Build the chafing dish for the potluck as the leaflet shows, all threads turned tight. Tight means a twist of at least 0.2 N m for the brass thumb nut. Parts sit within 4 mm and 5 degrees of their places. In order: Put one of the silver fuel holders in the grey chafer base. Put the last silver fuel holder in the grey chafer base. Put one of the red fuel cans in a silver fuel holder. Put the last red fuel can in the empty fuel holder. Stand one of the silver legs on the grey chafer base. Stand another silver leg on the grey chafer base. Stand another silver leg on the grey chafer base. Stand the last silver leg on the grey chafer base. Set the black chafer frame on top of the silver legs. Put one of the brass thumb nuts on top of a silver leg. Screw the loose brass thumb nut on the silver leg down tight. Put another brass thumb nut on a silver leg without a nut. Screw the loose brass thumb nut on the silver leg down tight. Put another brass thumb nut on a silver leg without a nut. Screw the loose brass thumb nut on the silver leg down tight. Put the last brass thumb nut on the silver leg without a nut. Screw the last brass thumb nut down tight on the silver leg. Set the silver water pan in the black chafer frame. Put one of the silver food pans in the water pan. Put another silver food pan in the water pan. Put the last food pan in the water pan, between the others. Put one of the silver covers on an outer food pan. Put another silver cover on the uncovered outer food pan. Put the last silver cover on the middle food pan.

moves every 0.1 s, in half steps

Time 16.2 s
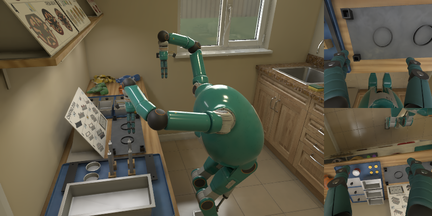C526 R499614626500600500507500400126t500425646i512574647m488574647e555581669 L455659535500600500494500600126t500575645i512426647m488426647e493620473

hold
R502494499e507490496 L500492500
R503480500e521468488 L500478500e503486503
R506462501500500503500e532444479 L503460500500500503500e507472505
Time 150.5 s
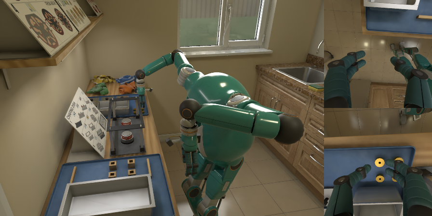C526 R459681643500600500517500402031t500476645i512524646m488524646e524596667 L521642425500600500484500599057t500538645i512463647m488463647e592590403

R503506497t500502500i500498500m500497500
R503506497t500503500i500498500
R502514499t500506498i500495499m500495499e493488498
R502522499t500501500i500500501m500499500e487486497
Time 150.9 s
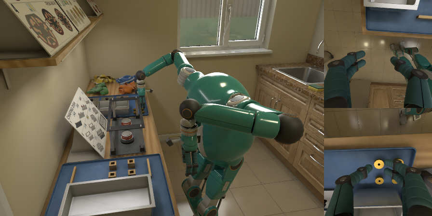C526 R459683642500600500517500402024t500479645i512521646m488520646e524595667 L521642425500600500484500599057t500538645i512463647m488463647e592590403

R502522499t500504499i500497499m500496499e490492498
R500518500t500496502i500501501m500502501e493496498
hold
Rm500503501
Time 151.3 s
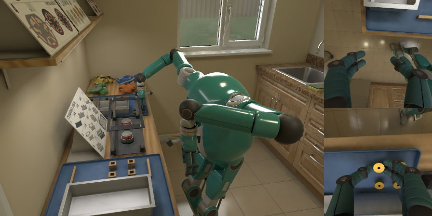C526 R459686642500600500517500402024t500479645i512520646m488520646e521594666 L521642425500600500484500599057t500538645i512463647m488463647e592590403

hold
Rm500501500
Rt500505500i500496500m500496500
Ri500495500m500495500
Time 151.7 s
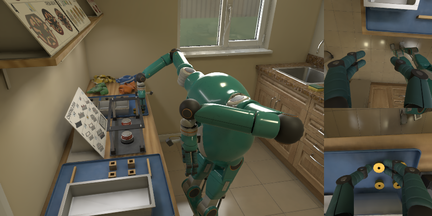C526 R460686642500600500517499402023t500480646i512519647m488520647e522594666 L521642425500600500484500599057t500538645i512463647m488463647e592590403

Rt500506500i500495500m500495500
Rt500501500i500498500m500499500
Rt500505498i500497499m500497499
Rt500509496i500494497m500494497
R500498500t500512495i500492497m500491497
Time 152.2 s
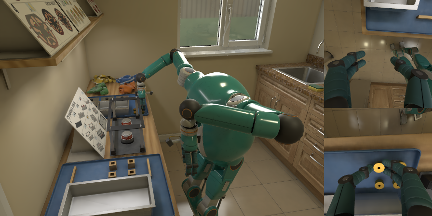C526 R460686642500600499517499402018t500482645i512517647m488518647e522594666 L521642425500600500484500599057t500538645i512463647m488463647e592590403

R500484500t500510496
R500466500t500510496m500491497
R502444499
R502424499
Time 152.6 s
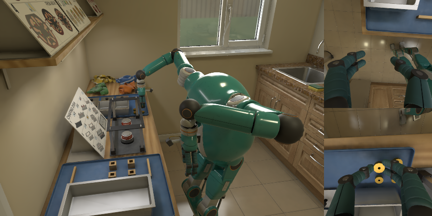C526 R460679642500600500517500402017t500483645i512517646m488518646e525593667 L521642425500600500484500599057t500538645i512463647m488463647e592590403

R500408500e529506504
R499398498500498500500e524508504
R498396491500494500500e510504502
R496398480500486500500e494498499
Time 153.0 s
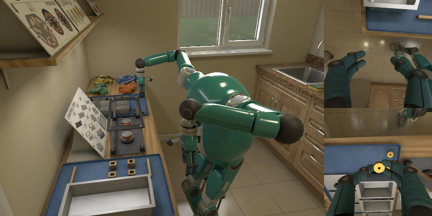C526 R459658641499600500519500402017t500483645i512517646m488518646e530594667 L521642425500600500484500599057t500538645i512463647m488463647e592590403

R492406462500474500500e476494496
R490416444502464499500e458490493
R485430425502452499500e443486490
R482448412499440498500e432482483
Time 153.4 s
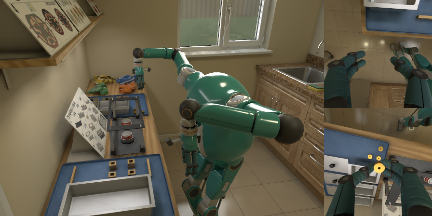C526 R457639630499600500544500410017t500483645i512517646m488518646e522592666 L521642425500600499484500599057t500538645i512463647m488463647e592590403

R480466403499434498500e424480477
R480480397500432500500
R480490397500432500500
R480498397500430500500
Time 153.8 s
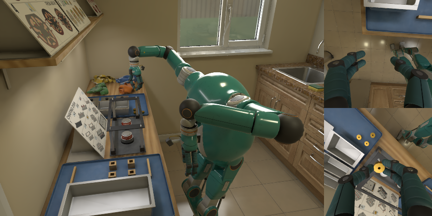C526 R453634608500600500582500443017t500483645i512517646m488518646e505587660 L521642425500600499484501599057t500538645i512463647m488463647e592590403

R478498394498430501500
R478500394498430501500
R479500396500430500500
R480500397500430500500
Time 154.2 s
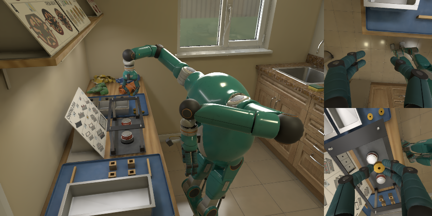C526 R448634585500600500600500493017t500483645i512517646m488518646e488582648 L521642425500600499484501599057t500538645i512463647m488463647e592590403

R481500394498430501500e436478428
R479500396498432501500
R479498396498430501500
R479500396500430500500
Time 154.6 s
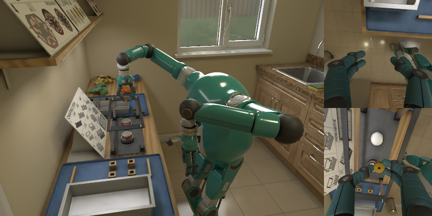C526 R444634562500600500589499545017t500483645i512517646m488518646e474579630 L521642425500600499484501599057t500538645i512463647m488463647e592590403

R479500396500430500500
R480500397498430501500
R482498396498430501500
R479500396498430501500e470502400
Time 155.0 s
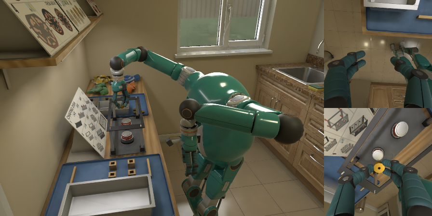C526 R440634539501600501554499584017t500483645i512517646m488518646e464579609 L521642425500600499484501599057t500538645i512463647m488463647e592590403

R480500397498432501500
R480500400498432501500
R483500410498438501500
R484504420498446501500
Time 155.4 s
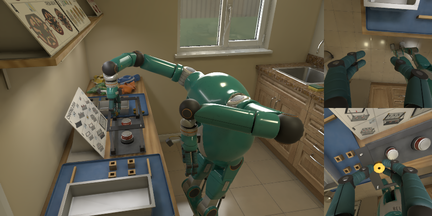C526 R436634518501600501507499600017t500483645i512517646m488518646e460581588 L521642424500600499484501599057t500538645i512463647m488463647e592590403

R488514438498458501500
R491528458498470501500
R494530477498484501500
R498526491500494500500
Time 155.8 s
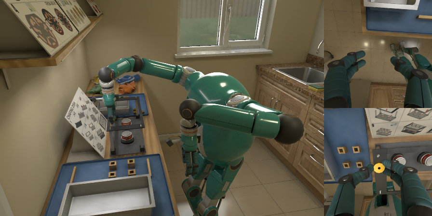C526 R434639507501600501484500599017t500483645i512517646m488518646e459585577 L521642424500600500484500599057t500538645i512463647m488463647e592590403

R500516497
R502506499498500501500
hold
hold
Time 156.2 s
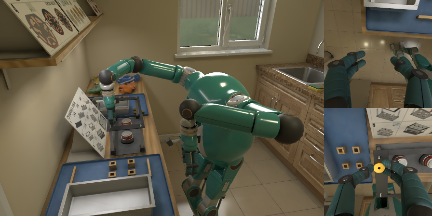C526 R434641507500600500483500599017t500483645i512517646m488518646e459586577 L521642425500600500484500599057t500538645i512463647m488463647e592590403

R498500501
R496502501
R493504501503500500500
R493506498
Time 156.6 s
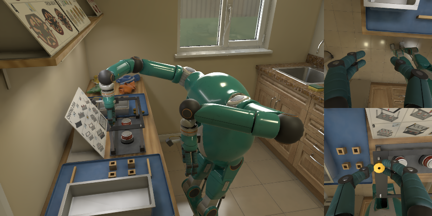C526 R433641507500600501483499599017t500483645i512517646m488518646e459587577 L521642425500600500484500599057t500538645i512463647m488463647e592590403

R493506498
R492506499
R493506501
R493506501501500502500
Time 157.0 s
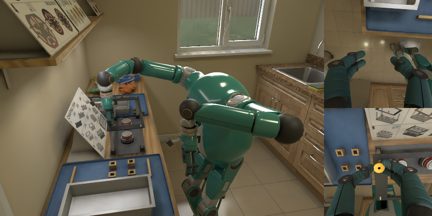C526 R431643507500600501483499599017t500483645i512517646m488518646e459587576 L521642425500600500484500599057t500538645i512463647m488463647e592590403

R493504498
R496506498
R500508500502500499500
R500508500
